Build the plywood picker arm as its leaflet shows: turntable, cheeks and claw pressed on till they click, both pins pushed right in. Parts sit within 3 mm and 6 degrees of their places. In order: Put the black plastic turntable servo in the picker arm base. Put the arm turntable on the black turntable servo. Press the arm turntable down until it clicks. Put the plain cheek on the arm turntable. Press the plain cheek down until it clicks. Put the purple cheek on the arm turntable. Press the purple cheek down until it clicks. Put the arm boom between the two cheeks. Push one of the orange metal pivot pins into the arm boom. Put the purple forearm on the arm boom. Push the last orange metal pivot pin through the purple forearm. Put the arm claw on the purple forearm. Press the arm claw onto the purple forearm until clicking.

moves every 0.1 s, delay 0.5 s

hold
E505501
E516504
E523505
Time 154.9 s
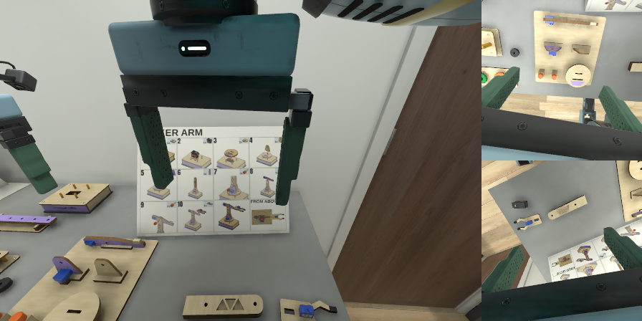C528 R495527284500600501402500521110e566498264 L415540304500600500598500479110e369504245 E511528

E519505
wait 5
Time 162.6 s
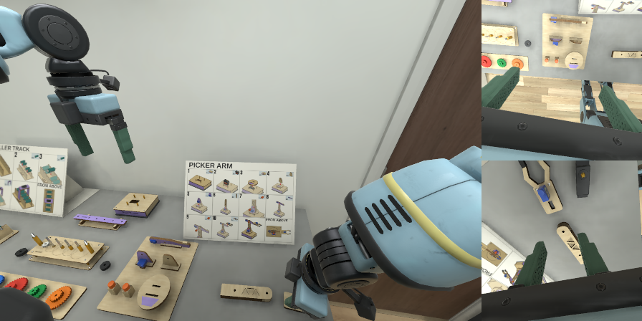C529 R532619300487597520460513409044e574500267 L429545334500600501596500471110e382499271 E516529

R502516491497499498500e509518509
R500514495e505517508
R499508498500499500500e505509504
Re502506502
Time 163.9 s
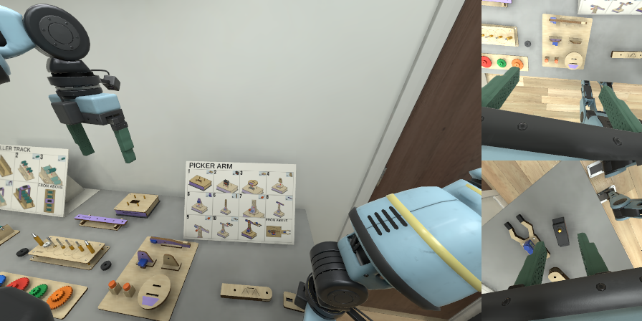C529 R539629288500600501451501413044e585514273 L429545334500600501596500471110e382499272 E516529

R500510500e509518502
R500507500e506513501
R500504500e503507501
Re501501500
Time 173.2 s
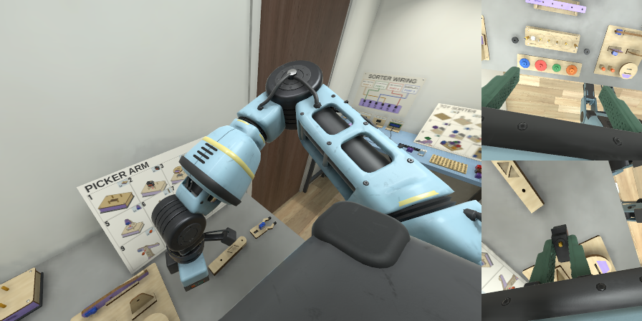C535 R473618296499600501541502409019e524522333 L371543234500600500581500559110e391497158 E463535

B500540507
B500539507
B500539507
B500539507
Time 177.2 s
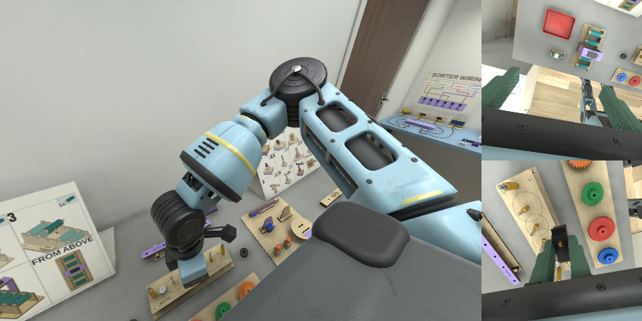C535 R473610297499600501541502409019e531519334 L372543234500600500581500559110e393497160 E463535

R481510556501497500500e495519506
R478507556501497501500e489517503
R476508555500497500500e482519501
R474509554501497500500e477521499
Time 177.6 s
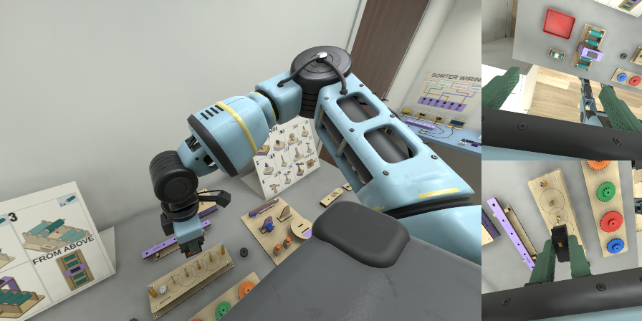C535 R469602313499600500544500410019e538519336 L371543234500600501581500559110e393497160 E463535

R477515553501496501500e474525498
R481523551501496501500e472530497
R485528545501496500500e472533494
R489532537501497500500e473535492
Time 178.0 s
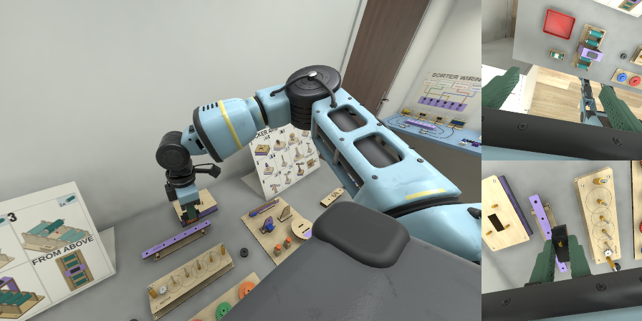C535 R460606342500600499548499412019e533528338 L371543234500600501581500559110e393497160 E463535

R493526522e482525493
R496519508e491514496
R499511501
R499504499500499500500
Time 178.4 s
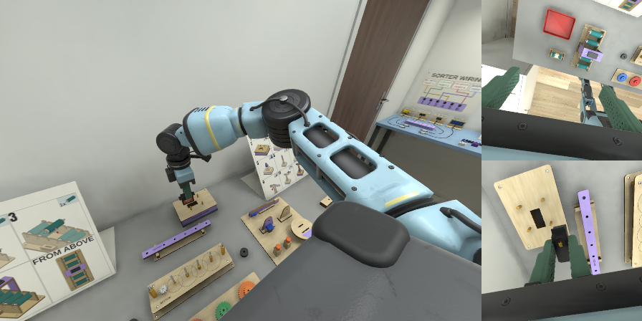C535 R452615363500600499553499415019e521541336 L371543234500600500581500559110e393497160 E463535

R499499500
hold
hold
hold
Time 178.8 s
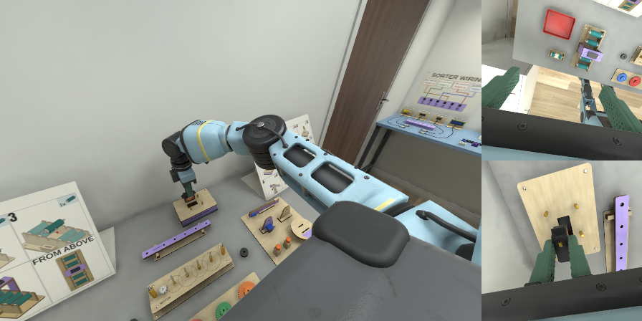C535 R451624370500600500554500416019e516549335 L371543234500600500581500559110e393497160 E463535

R501501500
R502503499
R503504498
R504504498501500501500
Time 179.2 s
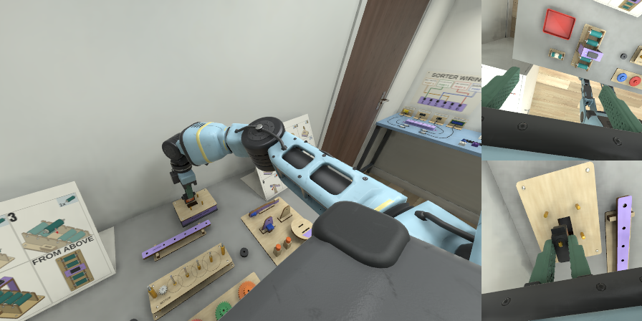C535 R450624369500600500555500416019e516549334 L371543234500600500581500559110e393497160 E463535

R504503499
R504503499
R502504499
R501505500
R500505500
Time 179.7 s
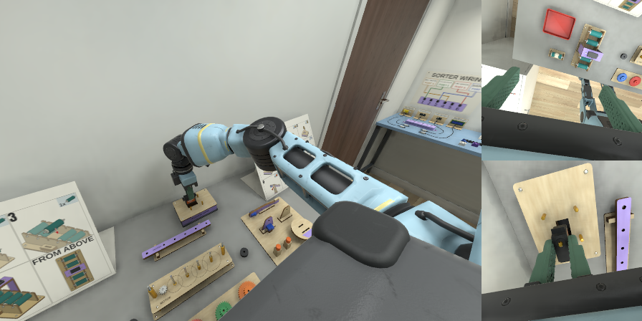C535 R452626369500600500555501416019e518548335 L371543234500600500581500559110e393497160 E463535

R500505500
R500505500
R500505500
R500505500
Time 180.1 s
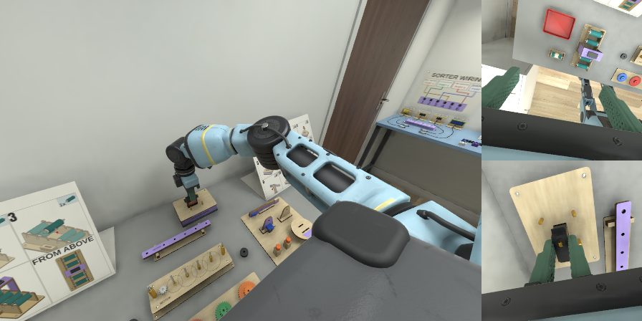C535 R453628369499600501555501416019e519549336 L371543234500600500581500559110e393497160 E463535

R500505500
R500505500
R500505500
R500506500
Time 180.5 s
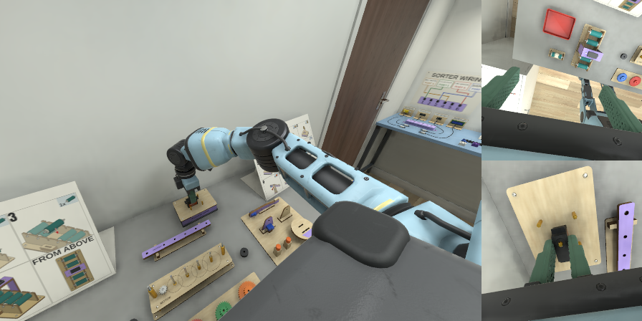C535 R453630369499600501555501416019e519550336 L371543234500600500581500559110e393497160 E463535

R500506500
R500505500
R500505500
R500505500
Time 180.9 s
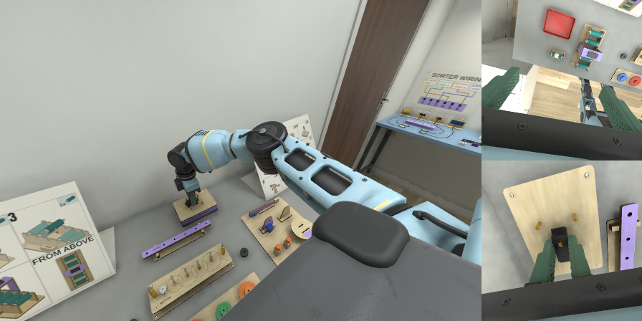C535 R453632368499600501555501416019e518552336 L371543234500600500581500559110e393497160 E463535

hold
hold
R500502500500500500513
hold
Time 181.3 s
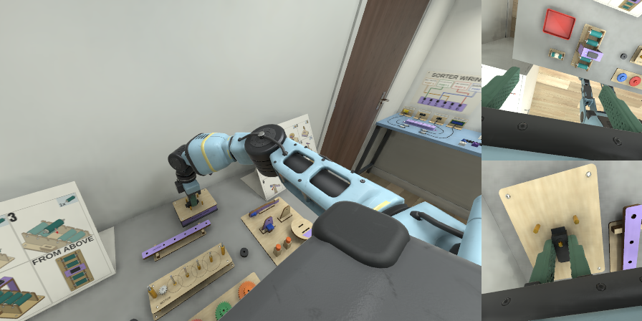C535 R453635368499600501555501416019e518554335 L371543234500600500581500559110e393497160 E463535

hold
hold
hold
R500495500
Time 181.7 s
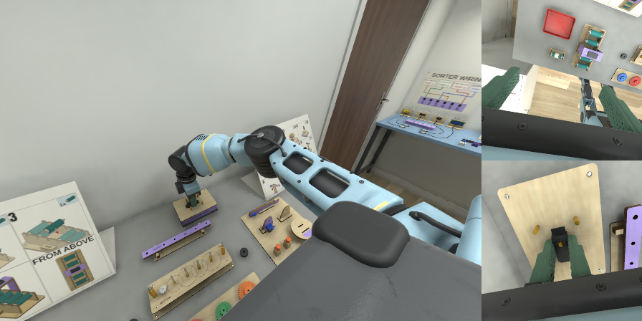C535 R453635369499600501555501416027e518554335 L371543234500600500581500559110e393497160 E463535

R500487500
R503478500499500501500e508483504
R508472498496500501500
R521473492489501503500
R538479485480501507540
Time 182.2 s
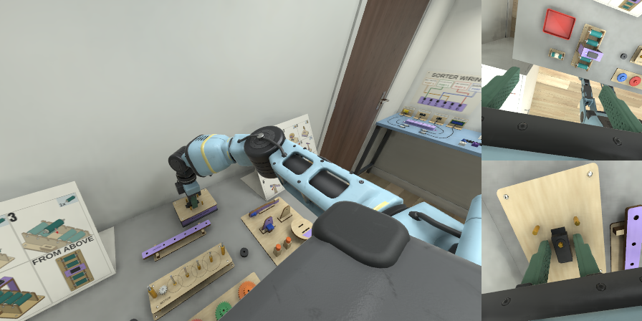C535 R453634368499600501555501416032e518554335 L372543234500600500581500559110e393497160 E463535

R550487481475502510540e565501517
R555494479473502510540e566509511
R557497478476503509540e567512505
R557498479481505508535e568510499
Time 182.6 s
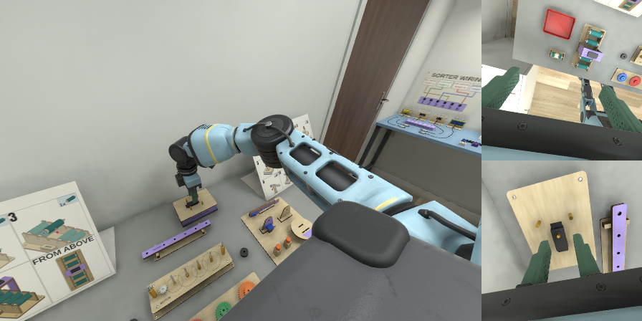C535 R460623366495599489554494416033e526547339 L371543234500600501581500559110e393497160 E463535

R557499480488506506500e568505493
R558500481495508504500e569500486
R559500483502508501500
R559500484507506498500
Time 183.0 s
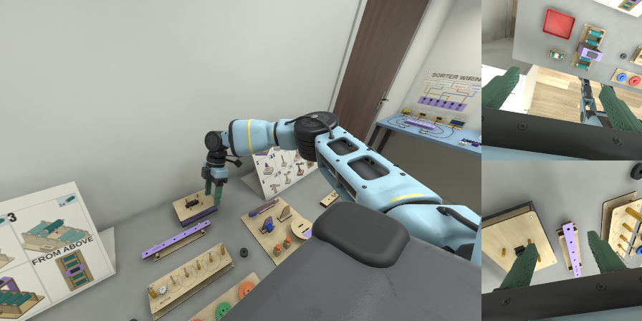C535 R484620357480588456553472420090e555549344 L372543234500600500581500559110e393497160 E463535

R560501485511502495500
R561498487515499493500
R562497488518495490500
R563498489521492486500
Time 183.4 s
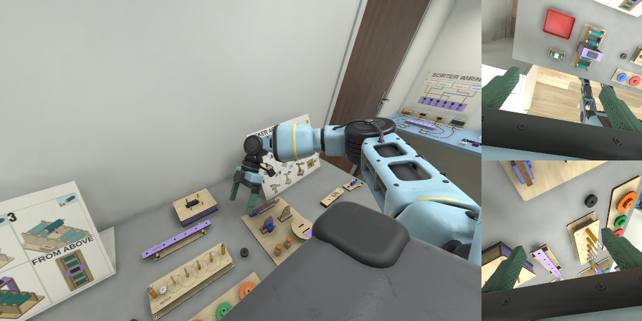C535 R506620350471584455546471416104e586550338 L372543234500600501581500559110e393497160 E463535

R558505492521491486500
R550515494518492488500
R534520496512494491500
R516519498
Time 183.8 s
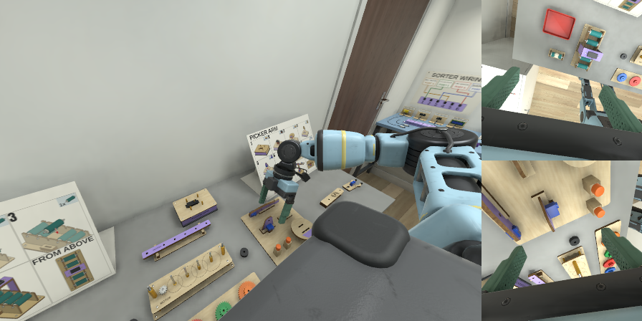C535 R533619344480595475545486412104e611550322 L371543234500600500581500559110e393497160 E463535

R504513500
R500506500500500499500
hold
hold
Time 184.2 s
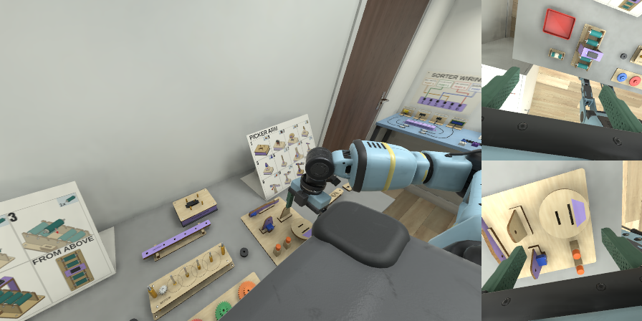C535 R555625340499600500554501416104e623553308 L371543234500600501581500559110e393497160 E463535

hold
R501505501
R501510501
R502515501501500500500
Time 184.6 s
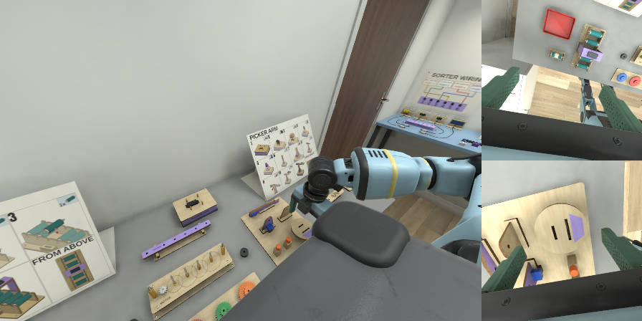C535 R556628340500600501554500416104e623553308 L372543234500600500581500559110e393497160 E463535

R502518502
R502516501
R501513500
R500509500
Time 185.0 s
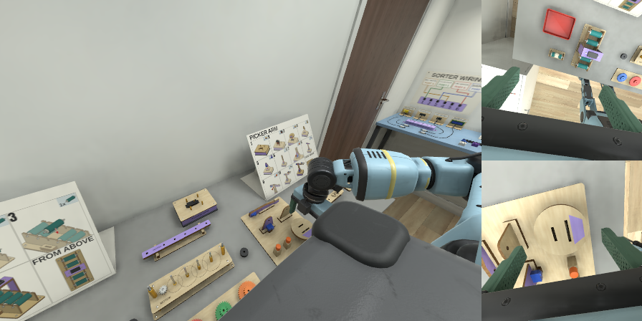C535 R556631340500600500554500416104e623553308 L371543234500600500581500559110e393497160 E463535

R500506500
hold
hold
R500500500500501500460
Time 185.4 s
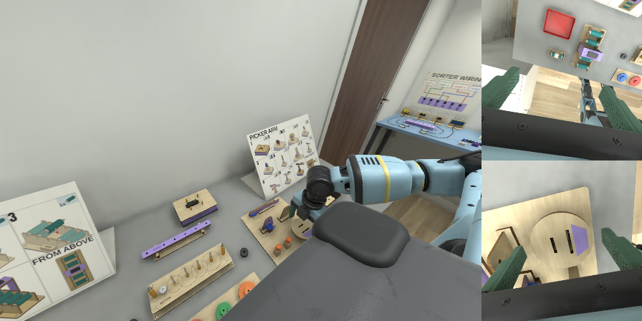C535 R557638341500600501554501416104e621553310 L371543234500600500581500559110e393497160 E463535

R500500500500501500460
R500500500500500500460
R500500500500499500460
R500500500500500500490
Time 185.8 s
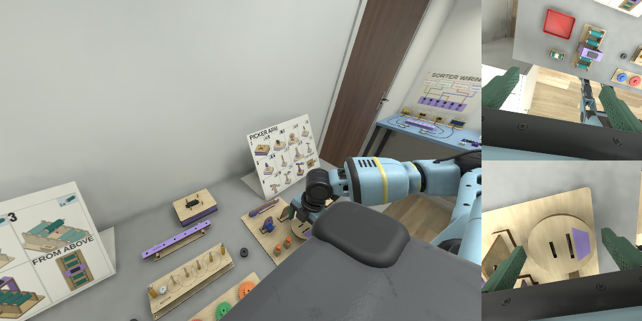C535 R557639341500600501554501416104e621553310 L371543234500600500581500559110e393497160 E463535

R500500500500500500490
R500500500500500500490
hold
hold
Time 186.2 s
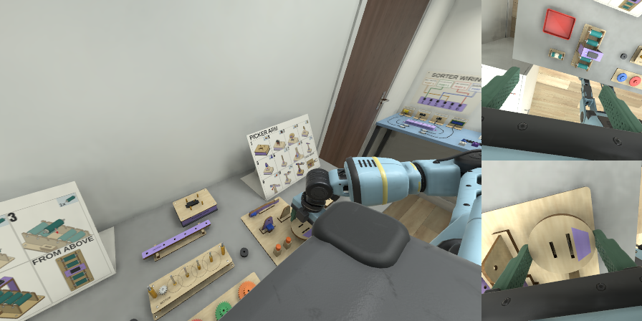C535 R557639341500600501554501416082e621553310 L371543234500600500581500559110e393497160 E463535

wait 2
R500492500
R500483500
R497475500e504502493
R490469500e501501498
R474470500
R458475501
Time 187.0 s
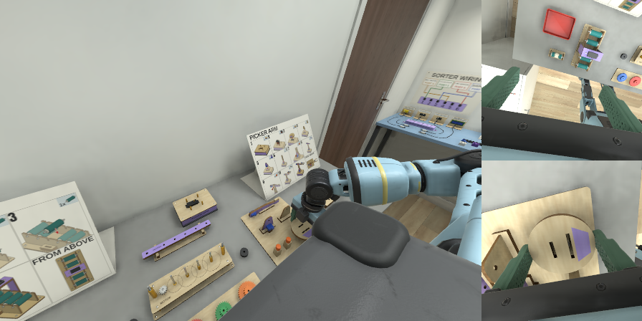C535 R557638341500600501553501415082e621553310 L371543234500600500581500559110e393497160 E463535

R447489502
R440497505500499500500e448486547
R439500509500499500500e441486544
R440499514
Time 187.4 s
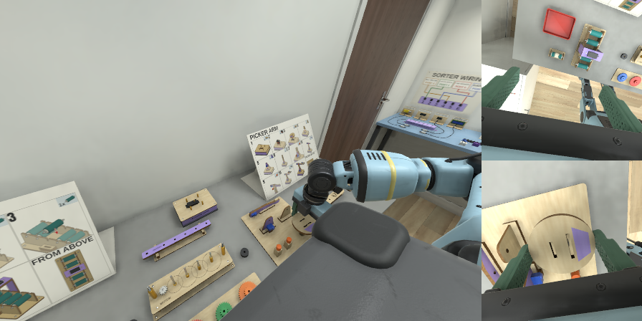C535 R553626341500600502553502415082e621552311 L372542234500600500581500559110e393497160 E463535

R441499517
R441496521
R442495524
R442495526e441496512
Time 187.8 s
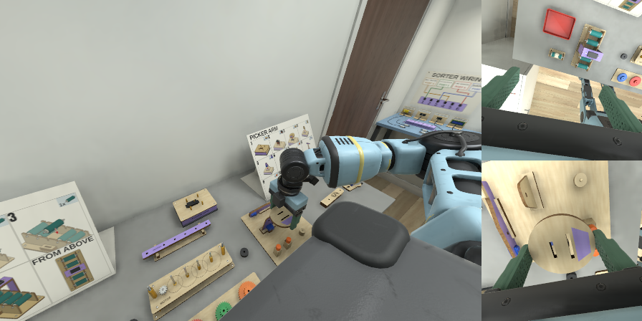C535 R529622342500600501554501416082e599547331 L372543234500600500581500559110e393497160 E463535

R443496526e441497507
R443496526501499500500e441501503
R443499524e440506498
R443502523e438510493
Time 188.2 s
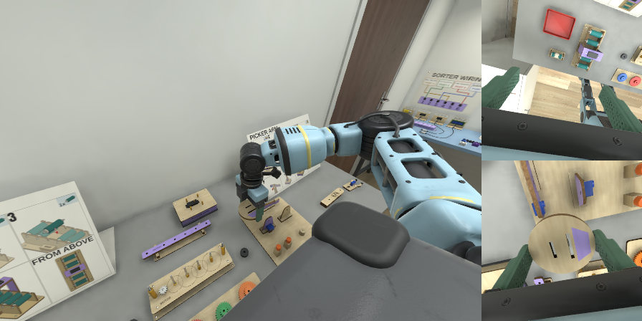C535 R502620351500600501554501416082e573545341 L372542234500600500581500559110e393497160 E463535

R447508519501499501500e440513488
R455516513
R472518507
R490518503
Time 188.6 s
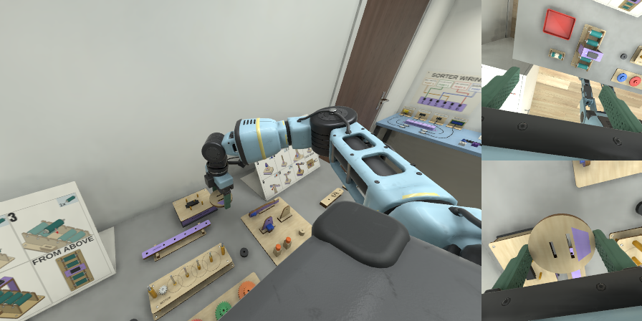C535 R477619362501600501555500416082e545546343 L372543234500600500581500559110e393497160 E463535

R500510502
R502503502
hold
hold
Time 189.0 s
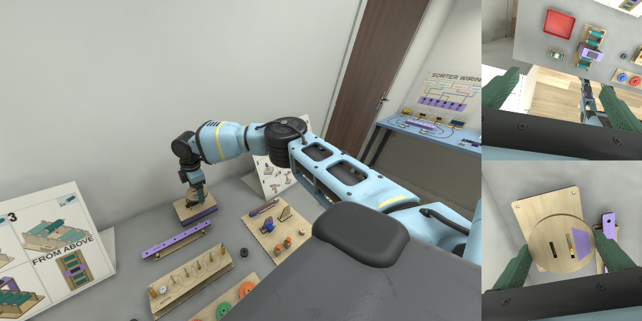C535 R454624369501600501555500417082e523553337 L372543234500600500581500559110e393497160 E463535

hold
R501502500
R501504500
R501506501500501501500
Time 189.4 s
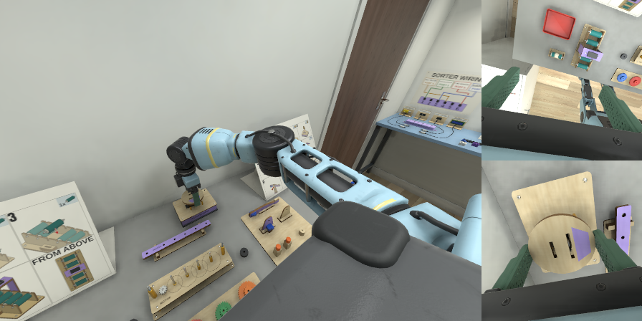C535 R454627369500600501555501417082e522554337 L372543234500600500581500559110e393497160 E463535

R501506501
R501505500
R500504500
R500504500
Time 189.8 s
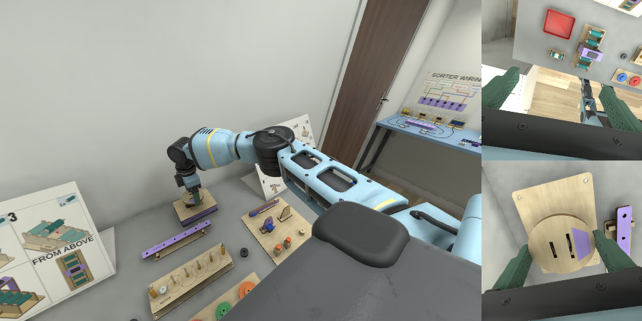C535 R454628369500600501555501417082e522555337 L371543234500600500581500559110e393497160 E463535

R499504500
R499505500
R500506500
R500500500
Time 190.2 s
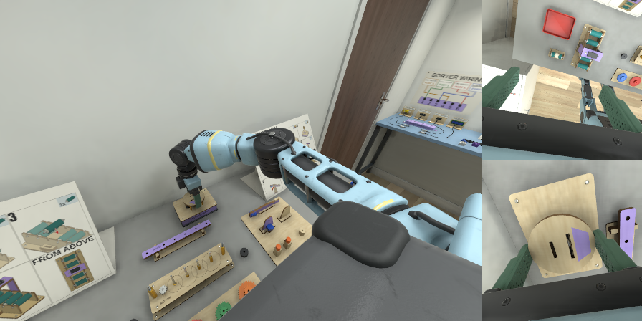C535 R454630370499600501555501416082e522556337 L372543234500600500581500559110e393497160 E463535

hold
hold
hold
hold
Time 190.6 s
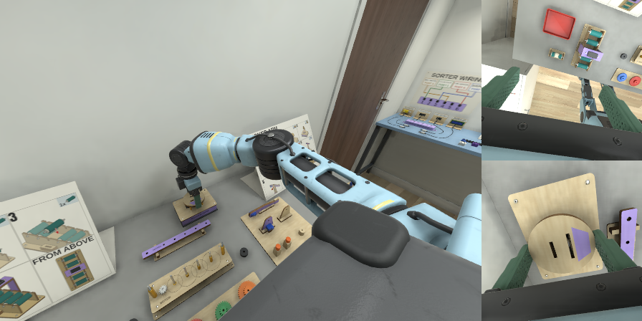C535 R454631370499600502555502416082e522557337 L371543234500600501581500559110e393497160 E463535

hold
R499500500
R499499500
R500498499
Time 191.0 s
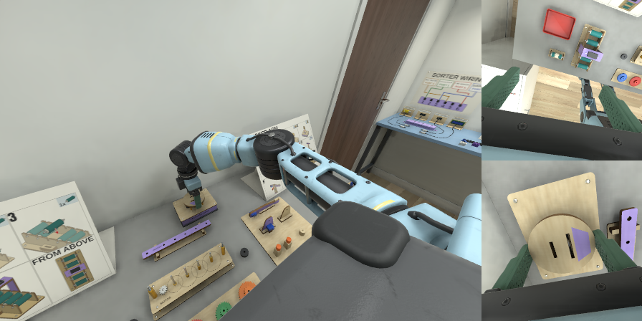C535 R454631370499600501555501416082e522557337 L372543234500600500581500559110e393497160 E463535

R500499499
R500501499
R500503499
R500504500
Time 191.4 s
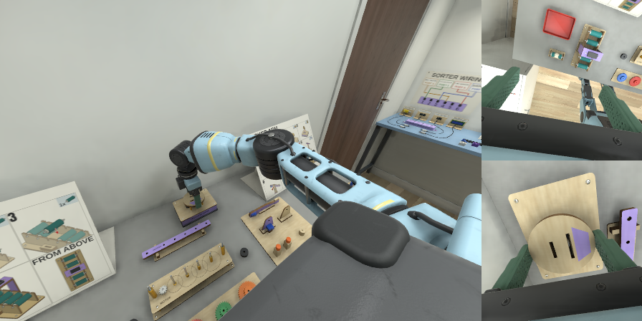C535 R454630370499600501555501416082e522557337 L372543234500600500581500559110e393497160 E463535

R500504500
hold
R500502500
hold
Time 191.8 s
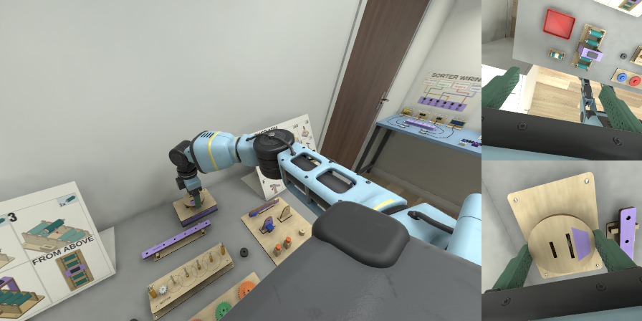C535 R454631369499600501555502416082e522557337 L372543234500600500581500559110e393497160 E463535

hold
R500502500500500500514
hold
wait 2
R500497500
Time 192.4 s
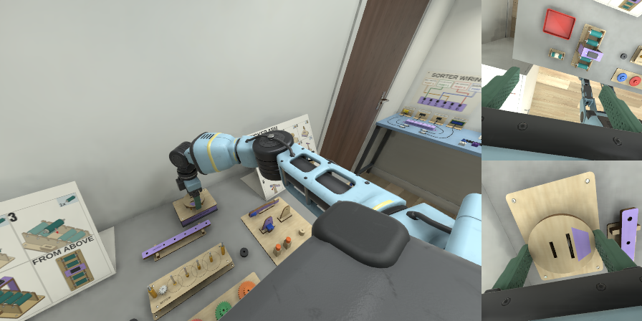C535 R454632369499600501555502416082e522557337 L371543234500600500581500559110e393497160 E463535

R500493500
R500490500
R500491500
R500493500
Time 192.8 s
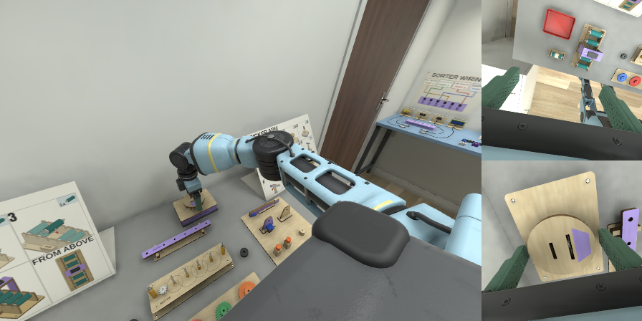C535 R454632369499600501555501416096e522557337 L372543234500600500581500559110e393497160 E463535

hold
R500499500
R500500500500500500460
R500500500500500500460
